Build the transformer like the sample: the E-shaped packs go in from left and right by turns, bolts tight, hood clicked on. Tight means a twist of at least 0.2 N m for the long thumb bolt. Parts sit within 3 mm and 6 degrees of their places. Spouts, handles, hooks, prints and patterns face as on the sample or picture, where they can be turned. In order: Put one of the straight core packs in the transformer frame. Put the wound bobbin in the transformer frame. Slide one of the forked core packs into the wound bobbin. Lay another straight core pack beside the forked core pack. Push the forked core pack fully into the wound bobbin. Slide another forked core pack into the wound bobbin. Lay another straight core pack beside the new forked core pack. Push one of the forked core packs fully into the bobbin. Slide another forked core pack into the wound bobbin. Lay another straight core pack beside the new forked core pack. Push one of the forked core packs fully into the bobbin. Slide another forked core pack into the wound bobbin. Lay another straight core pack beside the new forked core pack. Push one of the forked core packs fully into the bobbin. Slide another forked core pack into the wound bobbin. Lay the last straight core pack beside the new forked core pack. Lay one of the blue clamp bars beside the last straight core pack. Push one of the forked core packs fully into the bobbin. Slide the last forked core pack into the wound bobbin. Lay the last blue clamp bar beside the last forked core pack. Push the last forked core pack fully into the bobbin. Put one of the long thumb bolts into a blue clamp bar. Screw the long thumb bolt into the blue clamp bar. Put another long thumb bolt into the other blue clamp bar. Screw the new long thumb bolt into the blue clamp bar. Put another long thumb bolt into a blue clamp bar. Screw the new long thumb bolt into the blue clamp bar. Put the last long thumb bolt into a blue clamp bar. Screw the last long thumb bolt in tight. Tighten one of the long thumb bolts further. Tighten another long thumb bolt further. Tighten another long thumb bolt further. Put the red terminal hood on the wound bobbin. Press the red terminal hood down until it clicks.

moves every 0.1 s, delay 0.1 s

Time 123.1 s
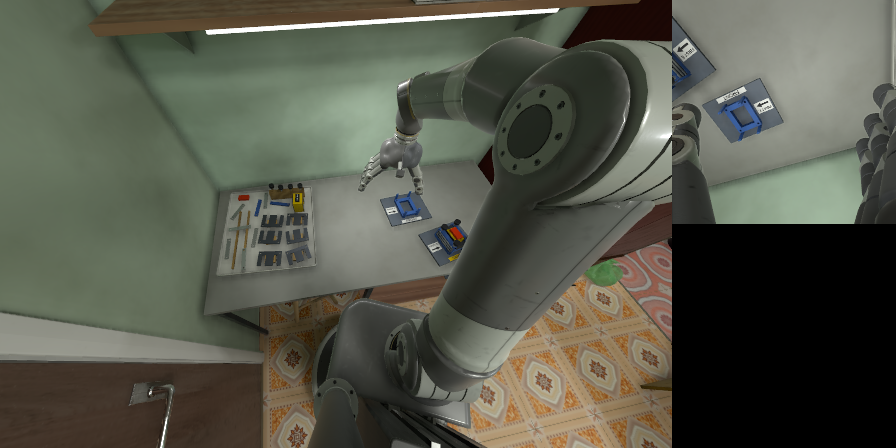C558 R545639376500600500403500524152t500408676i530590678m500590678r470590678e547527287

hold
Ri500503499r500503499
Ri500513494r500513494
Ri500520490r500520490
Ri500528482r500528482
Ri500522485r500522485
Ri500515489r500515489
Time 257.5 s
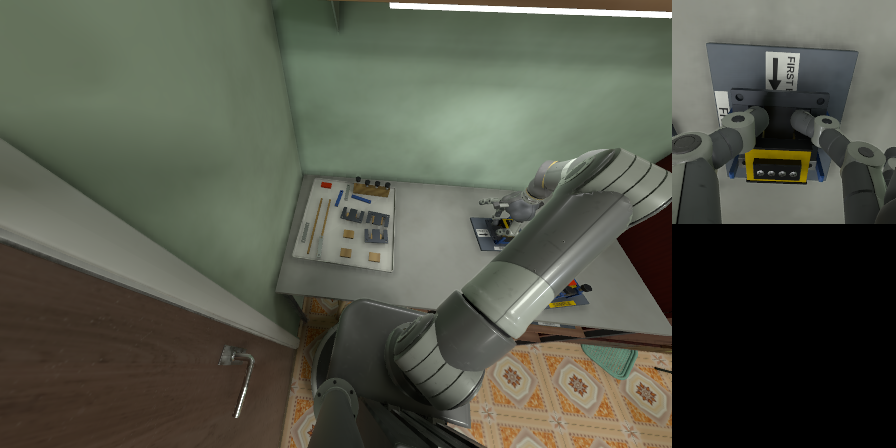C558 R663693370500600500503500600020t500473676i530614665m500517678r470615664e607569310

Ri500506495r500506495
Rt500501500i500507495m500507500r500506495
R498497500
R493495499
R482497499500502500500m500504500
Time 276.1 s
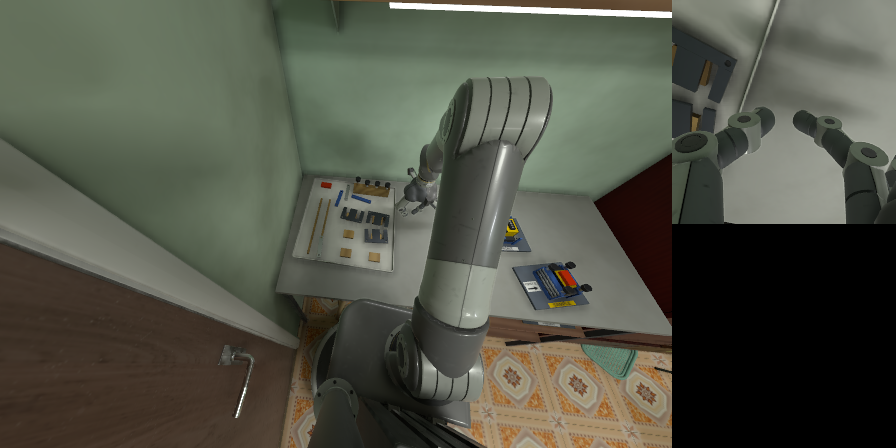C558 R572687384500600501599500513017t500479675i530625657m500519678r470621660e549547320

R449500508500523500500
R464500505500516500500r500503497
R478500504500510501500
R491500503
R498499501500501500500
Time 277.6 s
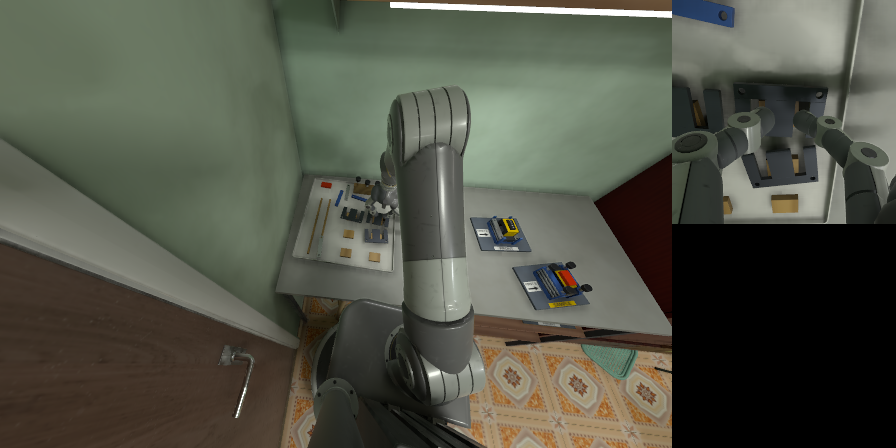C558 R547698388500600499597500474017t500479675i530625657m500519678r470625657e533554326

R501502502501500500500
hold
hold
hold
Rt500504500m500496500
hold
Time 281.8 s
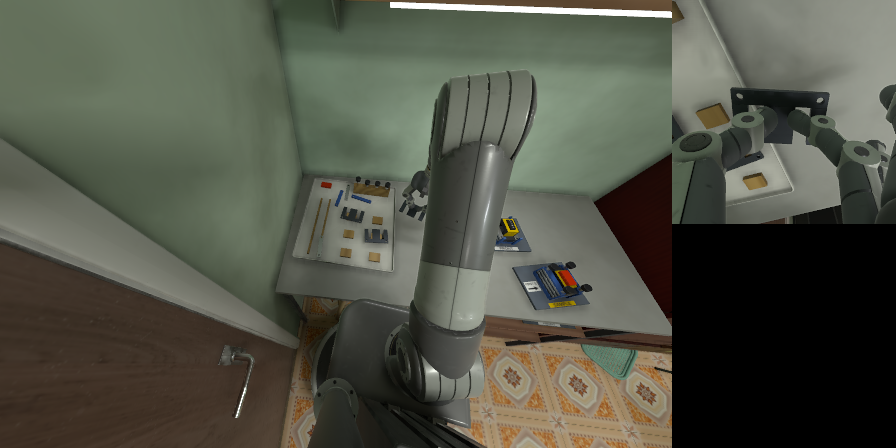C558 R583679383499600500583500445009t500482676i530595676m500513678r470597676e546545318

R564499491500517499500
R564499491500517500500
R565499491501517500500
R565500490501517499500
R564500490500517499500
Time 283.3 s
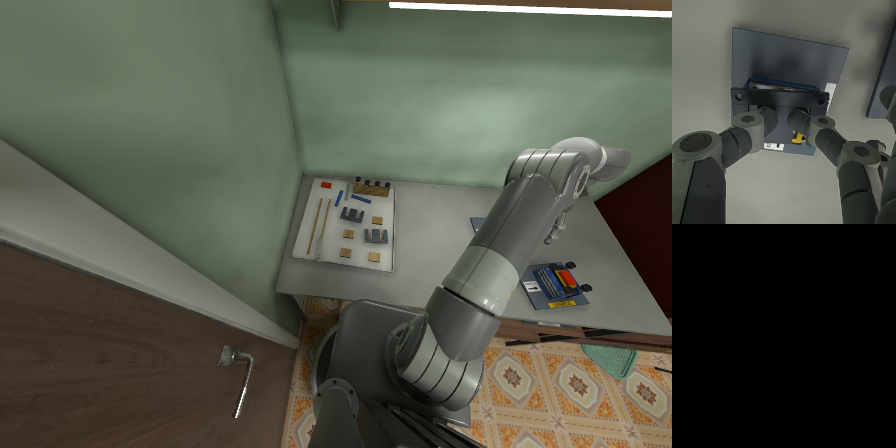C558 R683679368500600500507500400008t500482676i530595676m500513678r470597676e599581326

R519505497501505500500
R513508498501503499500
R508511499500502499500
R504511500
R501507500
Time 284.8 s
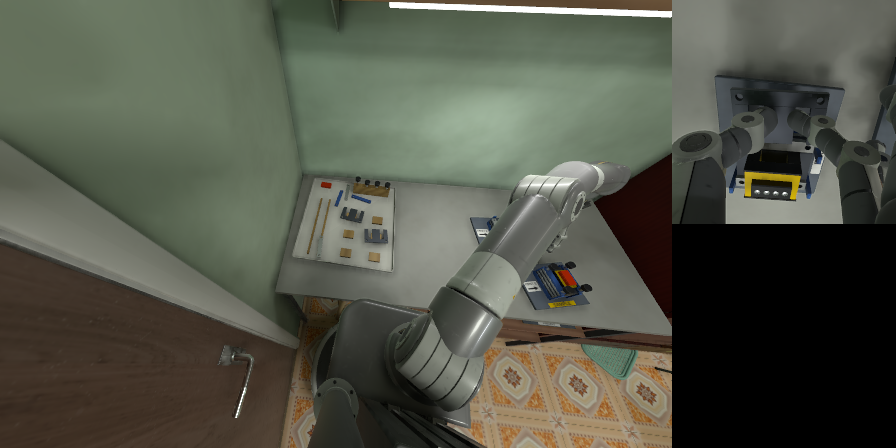C558 R693691367500600500503500400008t500482676i530595676m500513678r470597676e608594324

R496499501
R499498502
R500498502
hold
R498499501500502500500
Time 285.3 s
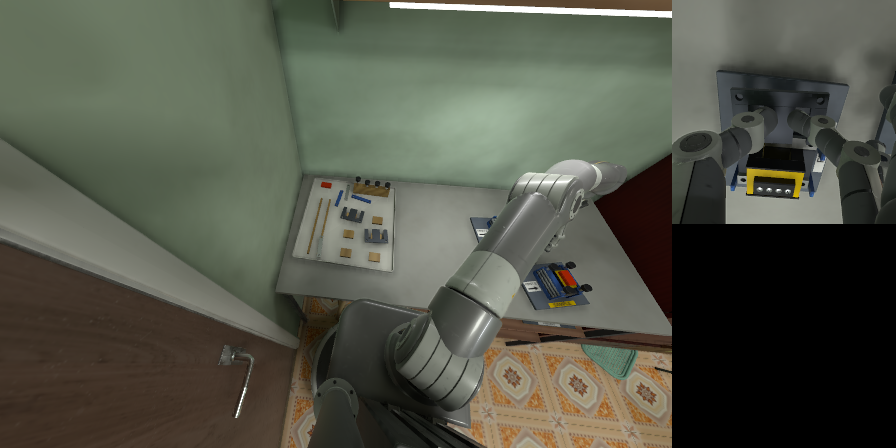C558 R691691368500600500503500400008t500482676i530595676m500513678r470597676e607593324

R497499499500504500500
R495500499500504500500
R494500499500503500500
R494500500
R494499500
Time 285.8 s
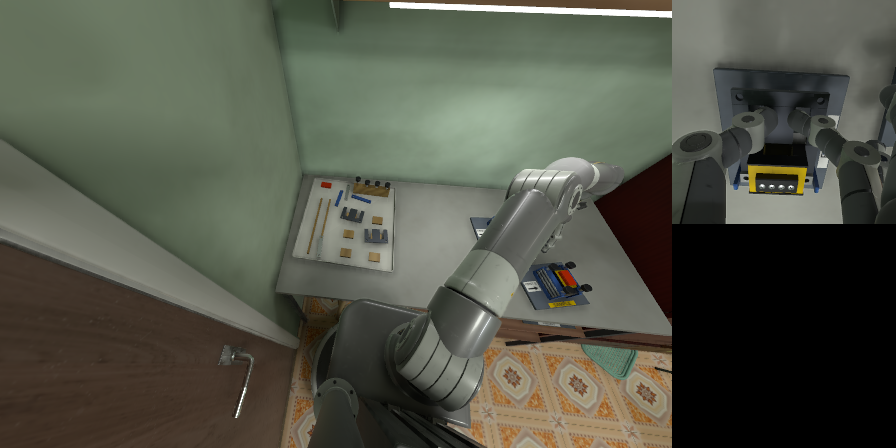C558 R689692367500600500497500400008t500482676i530595676m500514678r470597676e605592325

R494499500
R495499500
R497499500
hold
hold
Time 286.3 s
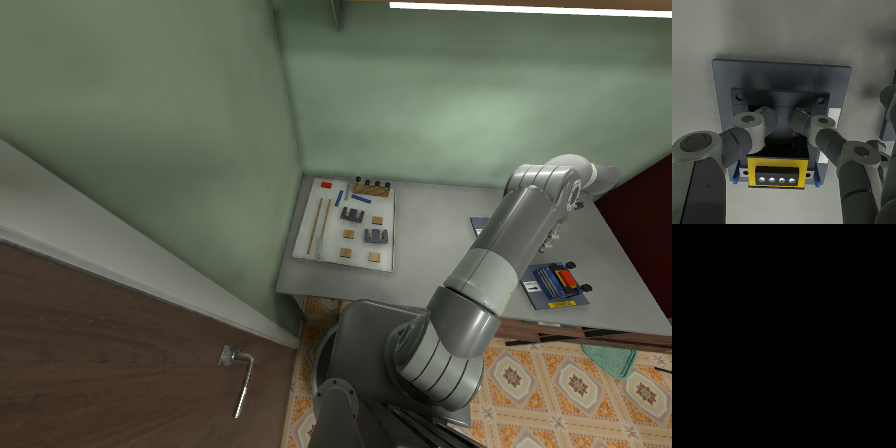C558 R687692367500600500497500400008t500482676i530595676m500514678r470597676e603589326

R497500500
R494500500
R492499500
R492499499
R494500499
R495500500
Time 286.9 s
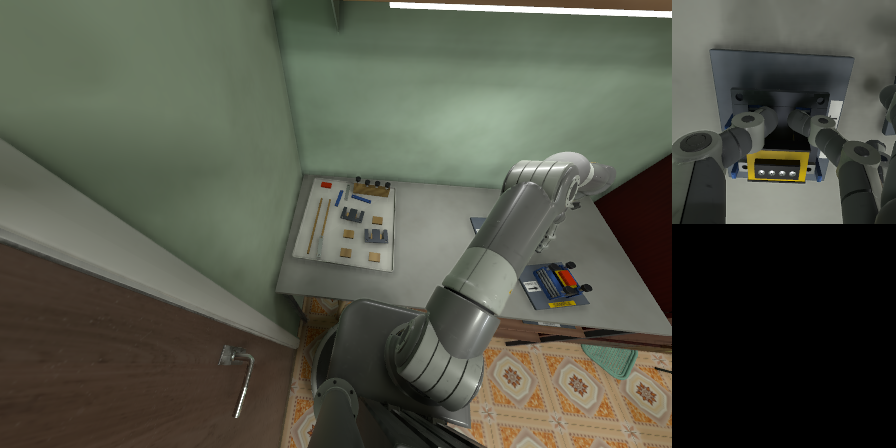C558 R684692367500600500497500400008t500482676i530595676m500514678r470597676e601587327

hold
hold
hold
Rt500495500i500505498m500503500r500505497
Rt500496499i500507496r500507496
Ri500507496r500507496
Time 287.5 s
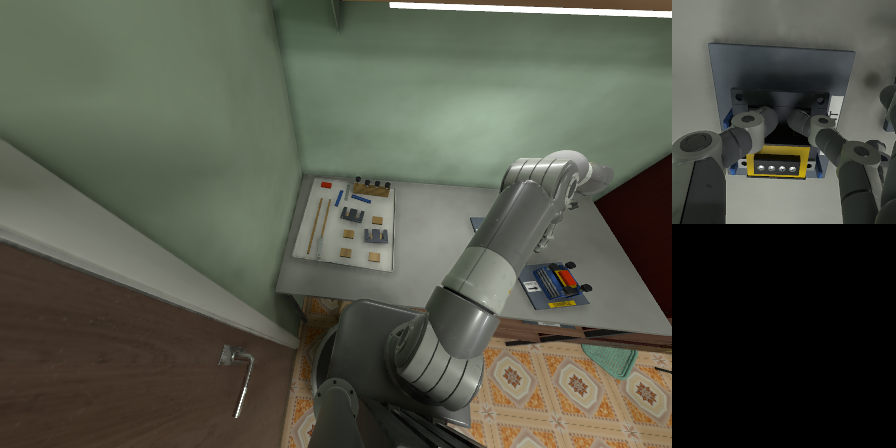C558 R683692367500600500497500400009t500482676i530596675m500513678r470598675e600586327

Rt500495499i500507496m500503500r500507496
Rt500494501i500507496m500501500r500507496
Rt500495501i500507496r500507496
Ri500507496r500507496
Ri500507496r500507495
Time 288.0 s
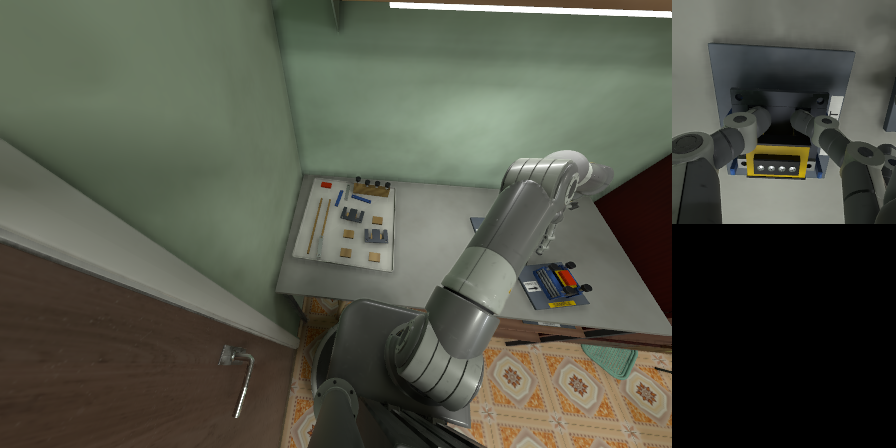C558 R683692367500600500497500400019t500475676i530607669m500517678r470609669e600586327

Ri500507496r500506496
Ri500507495
Ri500506495r500503498
Ri500506495
Rt500501500i500507495m500507500r500505496
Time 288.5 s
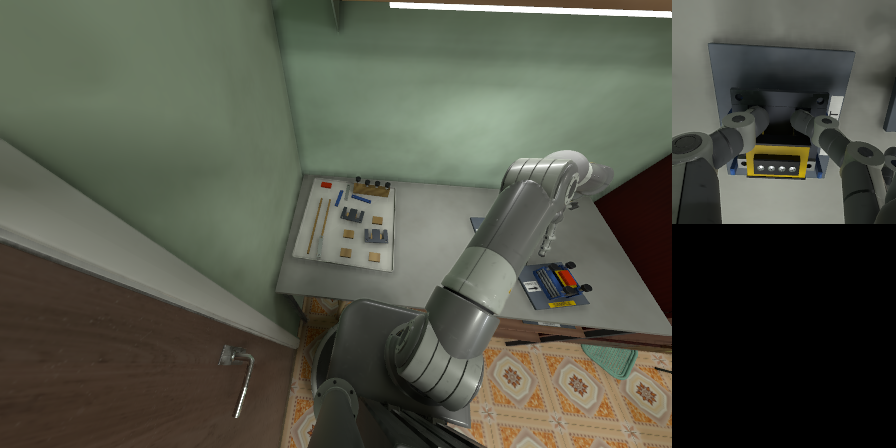C558 R683692367500600500497500400020t500473676i530617663m500517678r470615665e600586327

R501497500i500505497r500506495
R503495500i500504497r500506494
R513497500500502500500i500501499r500505495
R522500501500503500500r500505496
R523504501i500501499r500503497
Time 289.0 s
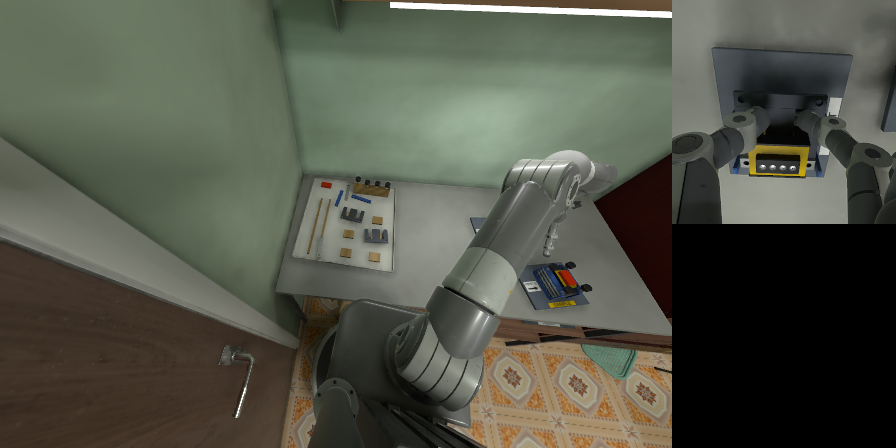C558 R686690367500600500496500400026t500474676i530624658m500523678r470619662e602588327

R517506501500502500500
R508509500r500505496
R501512500r500505496
R495508500
R491502500r500504497
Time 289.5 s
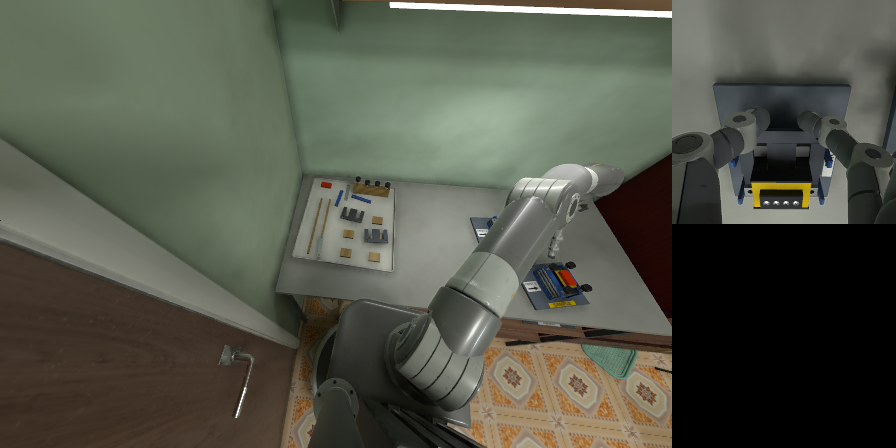C558 R693695368500600500493500400026t500474676i530623659m500523678r470621660e608597325

R490499501
R492499501
R495500500
hold
hold
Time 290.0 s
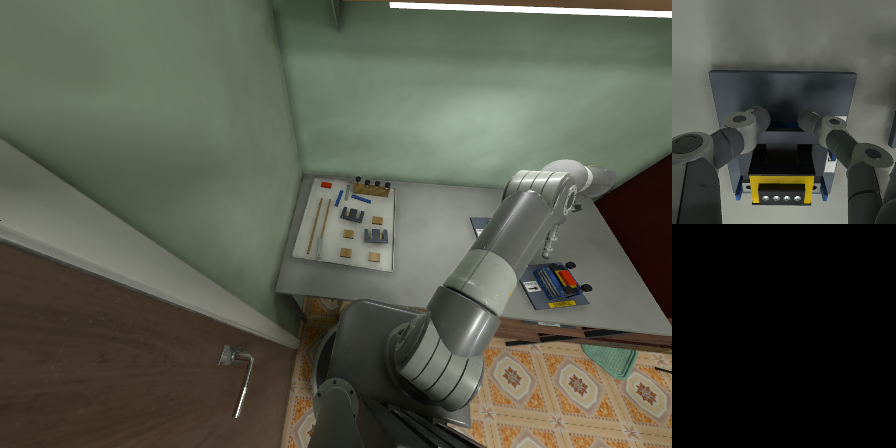C558 R689695368500600500493500400026t500474676i530623659m500524678r470624658e605593326

hold
R504493500t500491500m500508500
R507485500t500483500m500516500
R505473499t500476500m500524500
R499464500500499500500
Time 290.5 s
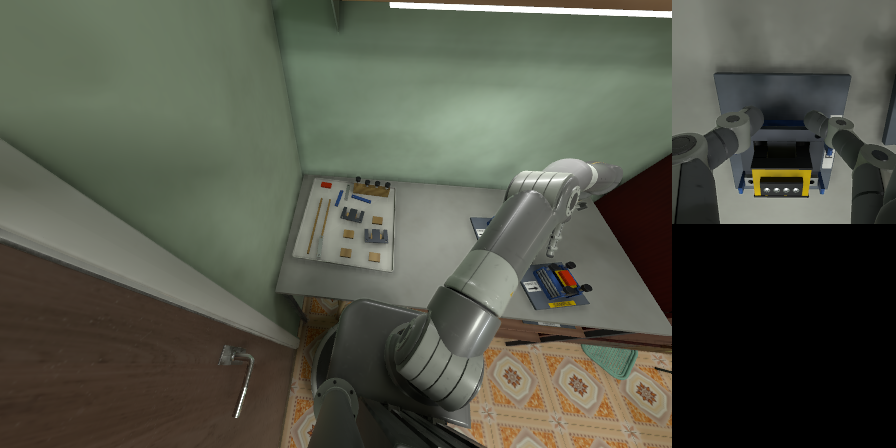C558 R690691368500600500493500400045t500465676i530623659m500533678r470624658e606593326

R488468500500495500500
R477478499500490501500
R463489497500484501500m500501500
R450497496500478500500
R439499496499475500500
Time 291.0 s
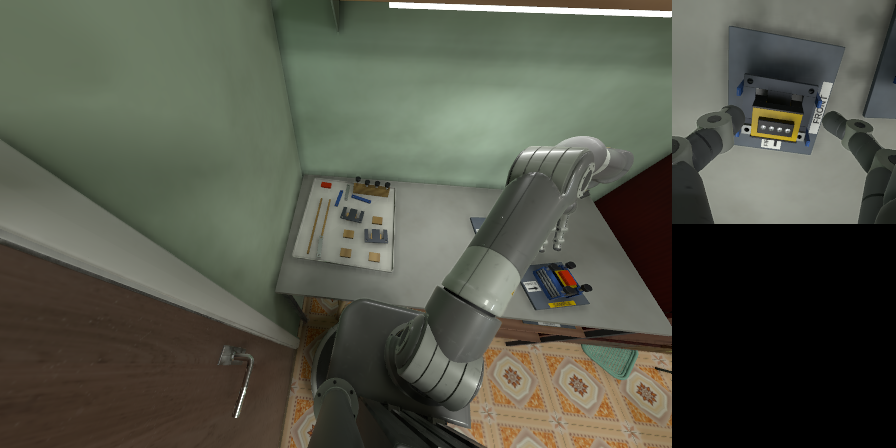C558 R678679367500600501513501401075t500450676i530623659m500548678r470624658e597577325

R436499496499473500500
R436500496499472500500e466461488
R437500496499473501500
R436500496499473501500
R436500496499473500500
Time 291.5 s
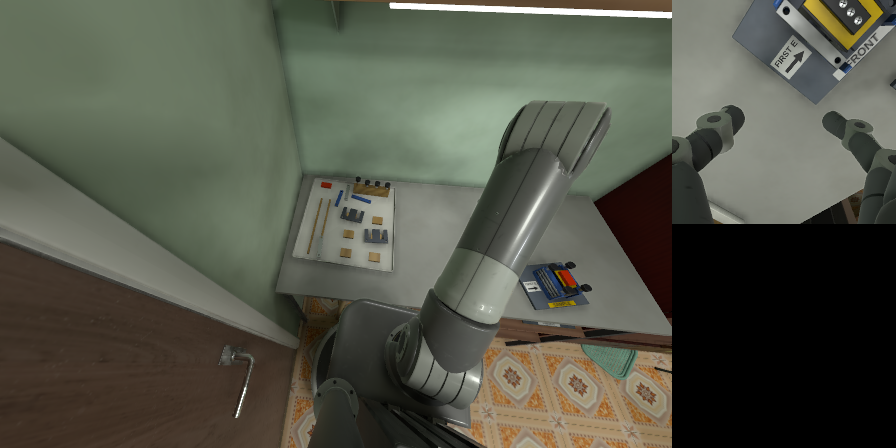C558 R642679365500600501561500421075t500450676i530623659m500548678r470624658e577555320

R436499496499473501500
R436499496499473501500
R437500496500473501500
R436500496500473501500
R436500496499473501500
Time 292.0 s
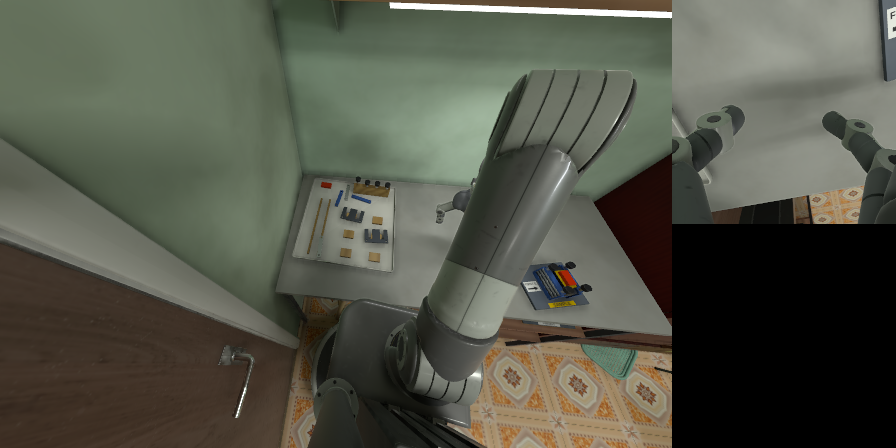C558 R607678363500600501593500464075t500450676i530623659m500548678r470624658e561541310

R437500496499473500500
R437500496500473500500
R436499496500473501500
R437499495499473501500
R437500496499473501500
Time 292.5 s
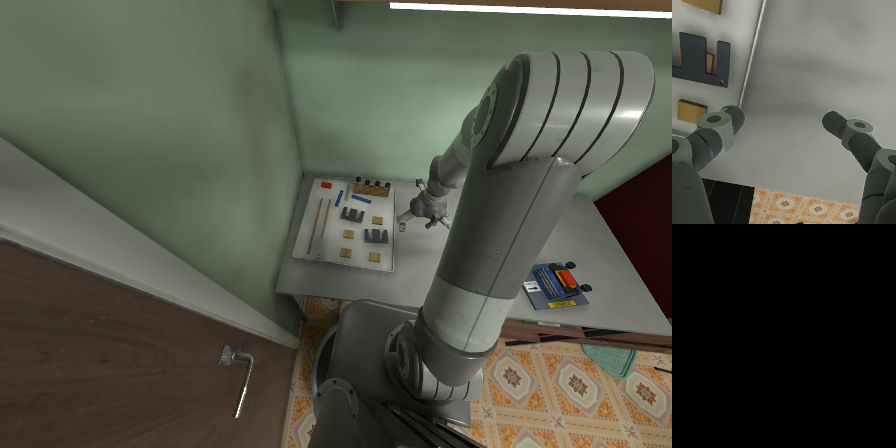C558 R571678360500600501599499516075t500450676i530623659m500548678r470624658e549534302

R436500496500473501500
R436500496500473501500
R436500495500473501500
R437500496500473500500
R437500496500473500500
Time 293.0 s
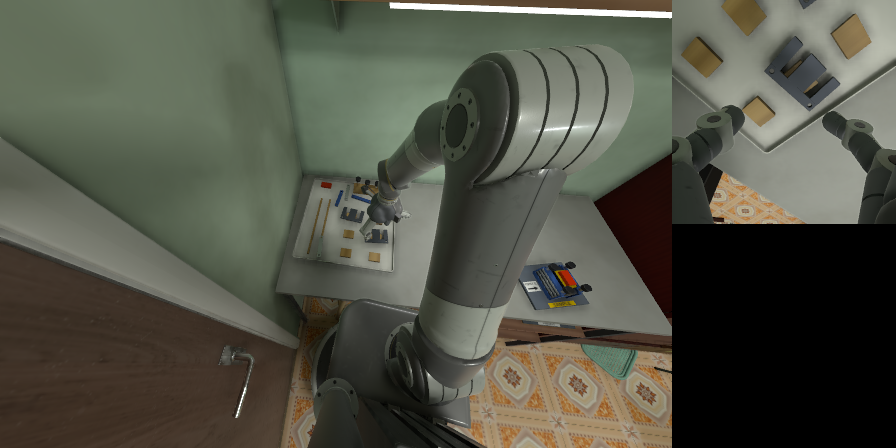C558 R535678358500600500576499564075t500450676i530623659m500548678r470624658e539531297

R436500496499473501500
R436500496499472501500
R438500496500473501500
R441499496500475501500
R447501496500477501500
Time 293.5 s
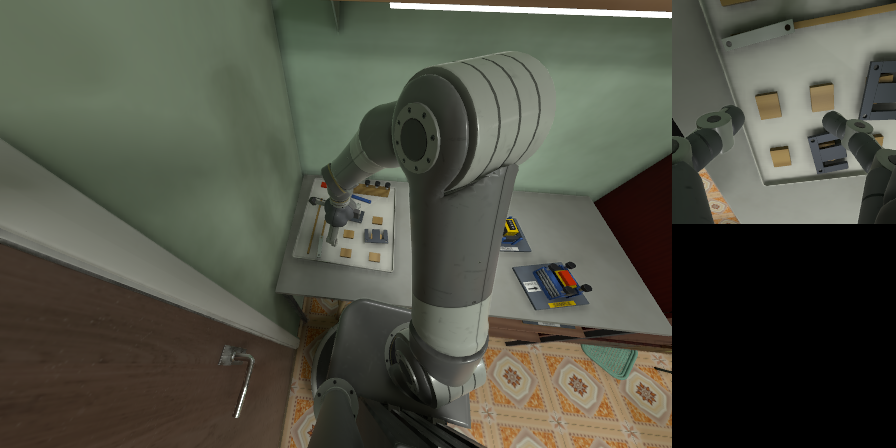C558 R500678356500600500533500594075t500450676i530623659m500548678r470624658e528533298

R459509498500482501500
R473517499500489501500
R487520499500495501500
R496518500500498501500
R500510500
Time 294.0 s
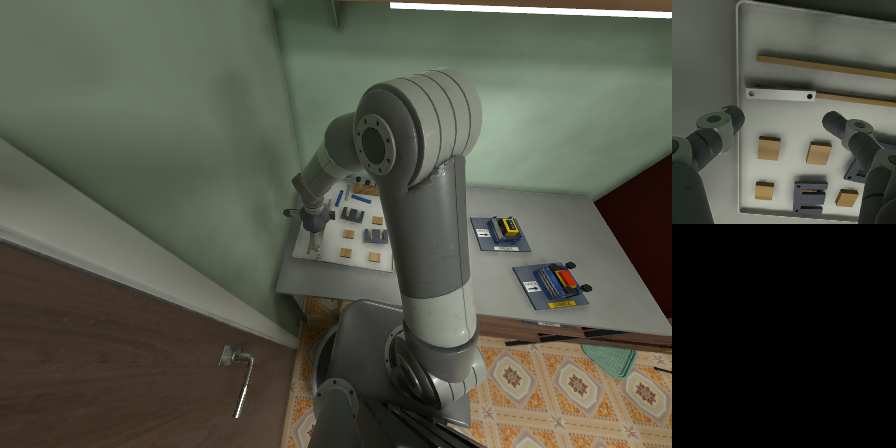C558 R483686355500600500509500600075t500450676i530623659m500548678r470624658e520539304

hold
hold
hold
R500500500
R500504500
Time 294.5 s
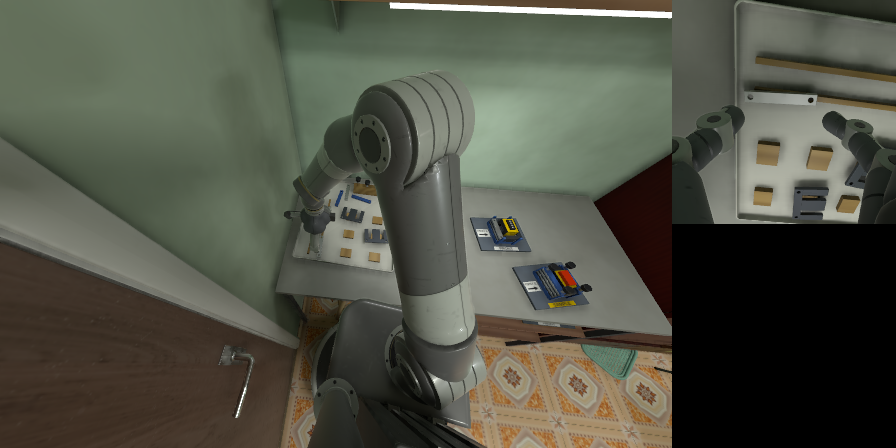C558 R483687355499600500509500600075t500450676i530623659m500548678r470624658e519540306

R500511500
R500518501
R500525501
R500524500501500499500
R500517500
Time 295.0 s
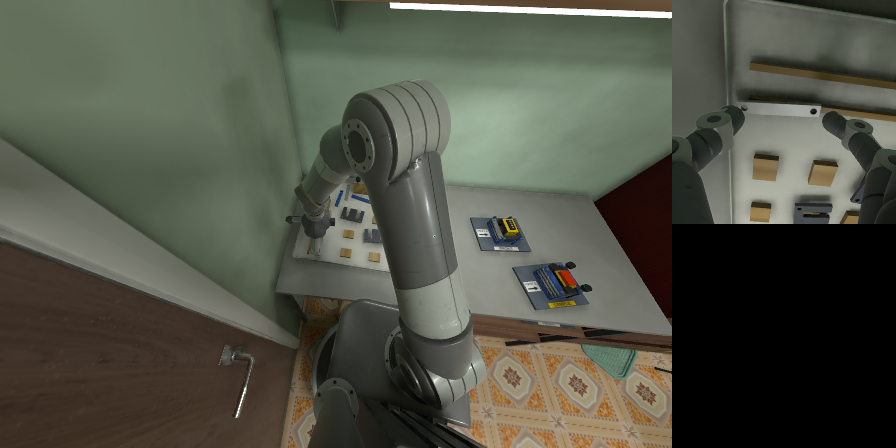C558 R483696355500600499509501600075t500450676i530623659m500548678r470624658e517544310

R500509499
hold
R500501500
R500500500
hold
Rt500505500m500495500
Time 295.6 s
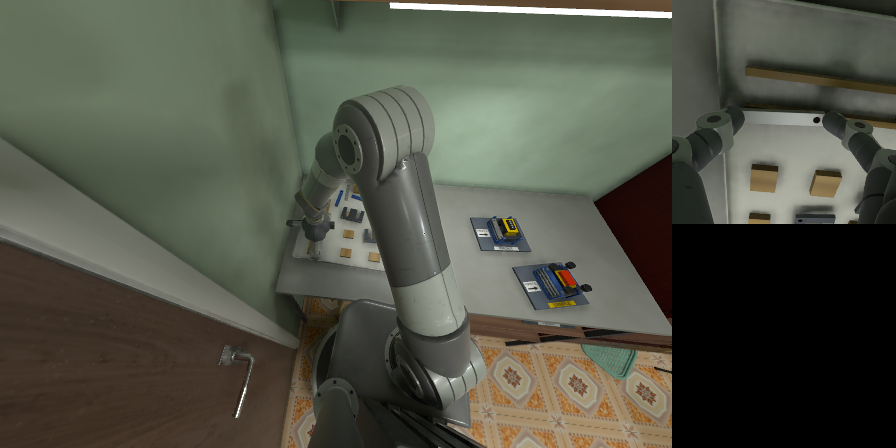C558 R483700355500600500509500600075t500450676i530623659m500548678r470624658e514547313

hold
Rt500505500m500495500
Rt500504500m500494499
Rt500517497i500499501m500474494r500498502
Rt500528493i500495504m500458486r500494505
Rt500527494i500491507m500460488r500490508
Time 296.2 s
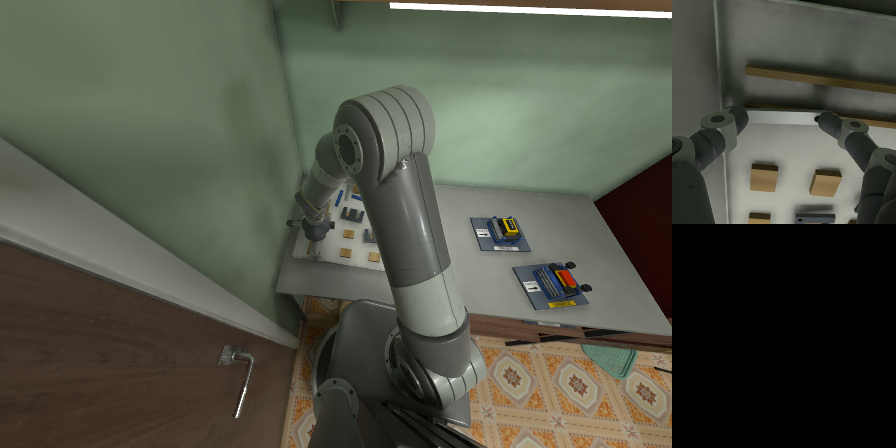C558 R483700355500600500509500600067t500453676i530623659m500544678r470623658e514547313

Rt500524495i500491507m500465490r500491507
Rt500521496i500492506m500468492r500492506
Rt500520496i500492505m500470492r500492505
R500499500t500518496i500492505m500472493r500492505
R500495500t500518497i500492505m500473494r500492505
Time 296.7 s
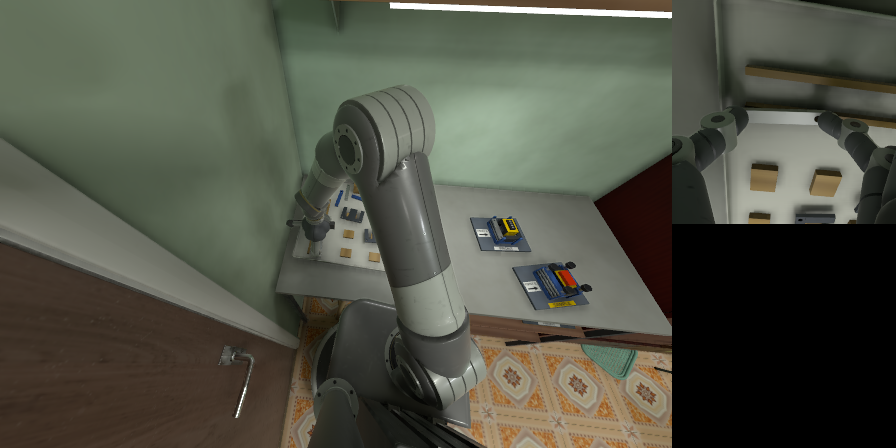C558 R483700355500600500509500600067t500453676i530611668m500544678r470611668e514547313

R500493500t500517497i500492505m500474494r500492505
Ri500493504
Ri500496502m500475494r500496502
hold
R500499500t500516497i500498501r500499500
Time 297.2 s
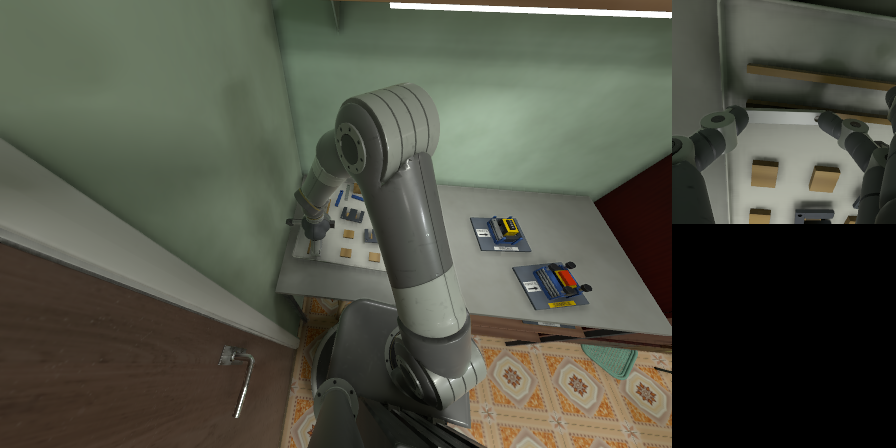C558 R483698355500600500509500600067t500454676i530600675m500544678r470600674e515546312

Ri500498501r500498501
Rr500497501
R500495500
R500489500
R503478500500501500500i500499500r500498501
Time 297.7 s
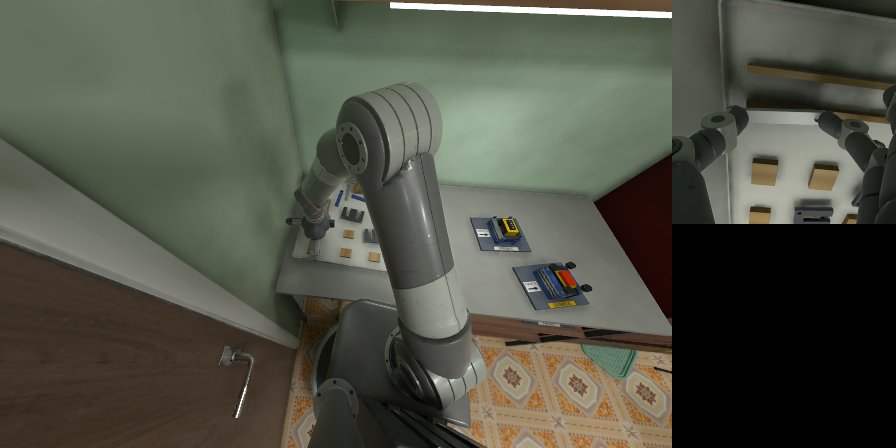C558 R483696355500600500509499600067t500454676i530598675m500544678r470597676e515545311

R507468500500503500500
R513466500500506500500
R521470501499509500500i500498501
R532479502499513500500
R542488503500518500500
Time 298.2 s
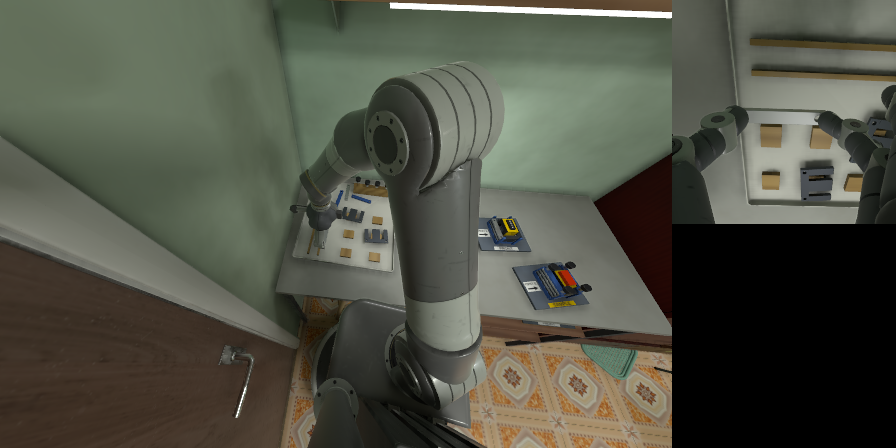C558 R490681356500600500520500598067t500454676i530596676m500544678r470595676e522537302

R552495503500523500500
R560499504499526500500
R564500504499527500500
R565500504500528499500
R564499504500528499500
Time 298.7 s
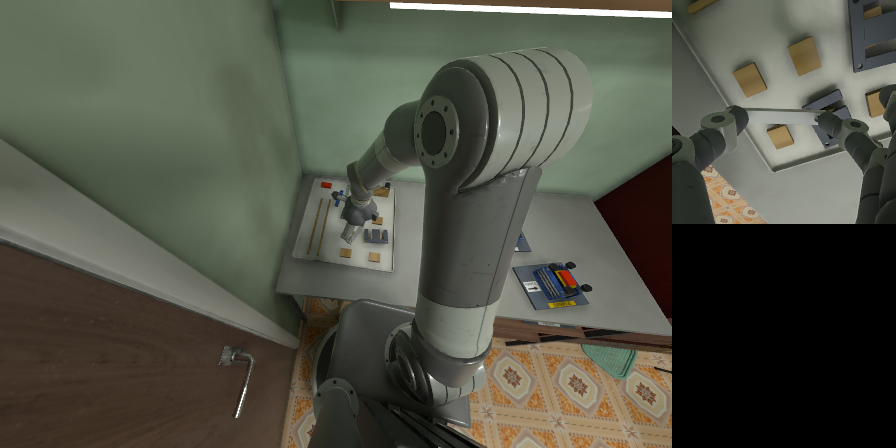C558 R522679357500600500563500578067t500454676i530595677m500544678r470595676e533532297

R565500504500528500500
R565500504500528500500
R565500504500528499500
R564500504500528499500
R565500504500528499500
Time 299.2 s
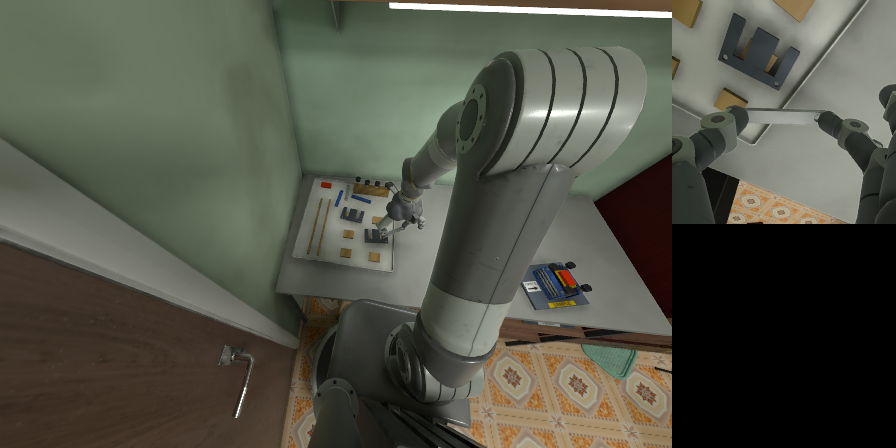C558 R558679360499600500594501533067t500454676i530595677m500544678r470595676e543532299

R565500504500528499500
R564500503500528499500
R565500504500528499500
R564500504500527499500e524512515
R564500504500527500500e525514515
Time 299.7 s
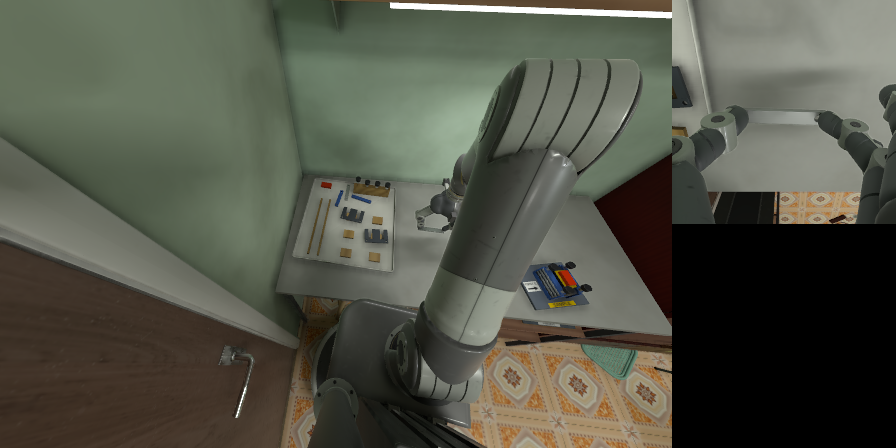C558 R595679361500600500598500478067t500454676i530595677m500544678r470595676e554537306

R565500504500528500500
R565500504500528499500
R564500504500528499500
R565499504501528499500
R565500504501528499500
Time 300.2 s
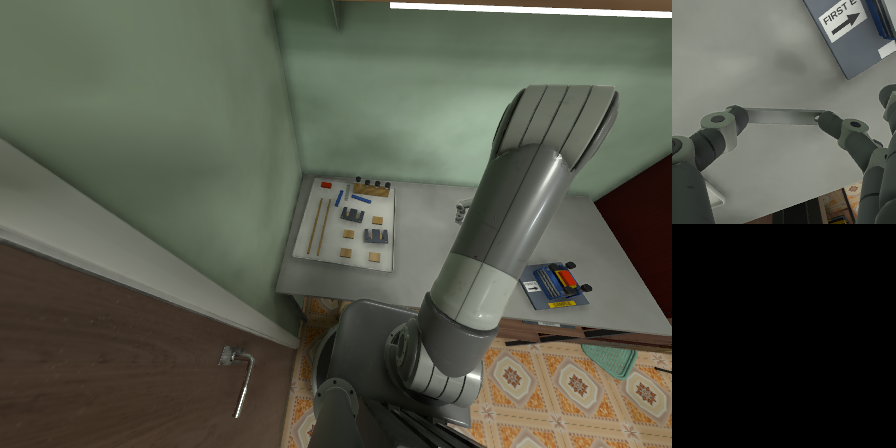C558 R631679364499600499572500430067t500454676i530595677m500544678r470595676e568547316

R564500503500528499500
R564500504500527499500
R563500504501527499500
R561500503501526499500
R553500503500523499500
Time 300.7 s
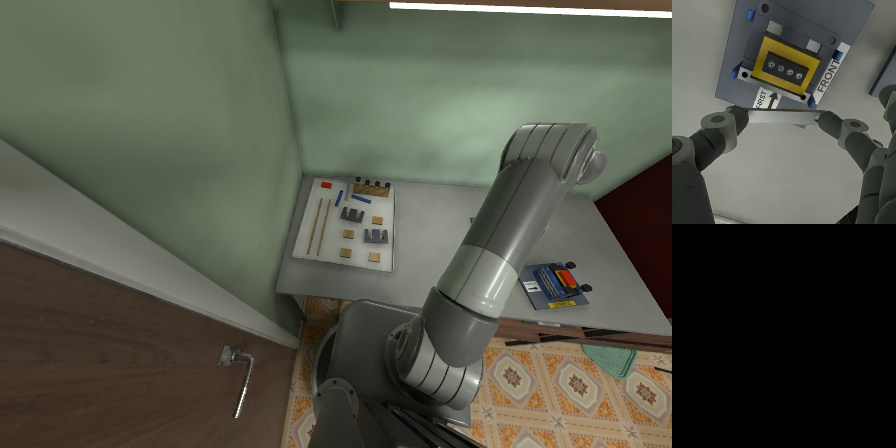C558 R667679365499600499526500403067t500454676i530595677m500544678r470595676e586565325

R543501503500519499500
R531505502501513499500
R521509501501508499500
R511512501501504499500
R504512501501502499500
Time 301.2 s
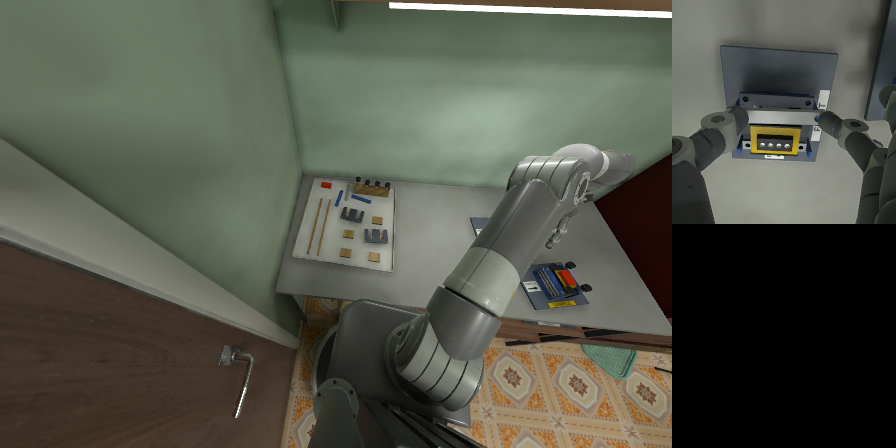C558 R686682367499600499498499400067t500454676i530595677m500544678r470595676e601583326

R501508500
hold
hold
hold
R500506502500502500500
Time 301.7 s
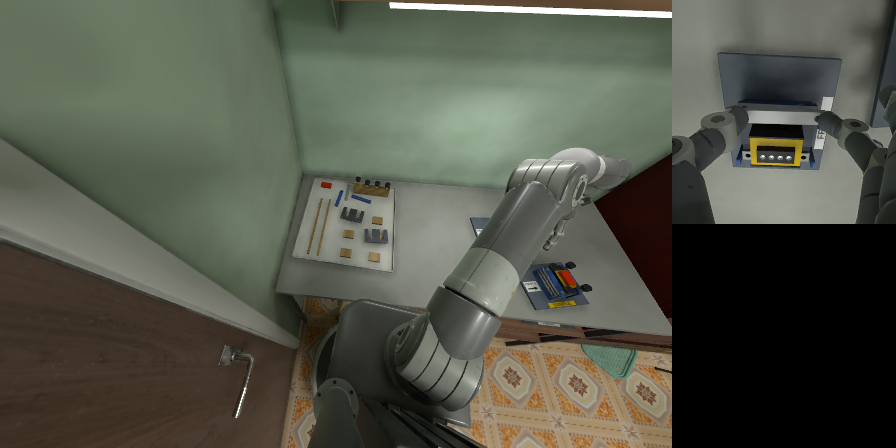C558 R686685367500600500497500400067t500454676i530595677m500544678r470595676e602585326

R500512503500504500500
R499513502500503500500
R498510501500502499500
R496506500
R496502500500500500500
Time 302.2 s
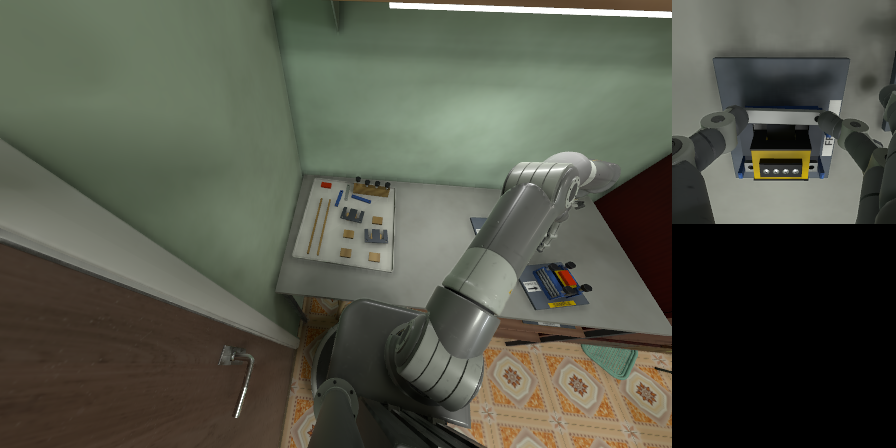C558 R686690368500600500492500400067t500454676i530595677m500544678r470595676e602588327

R497500499
R498500498
R499500497
hold
R499500498500499500500
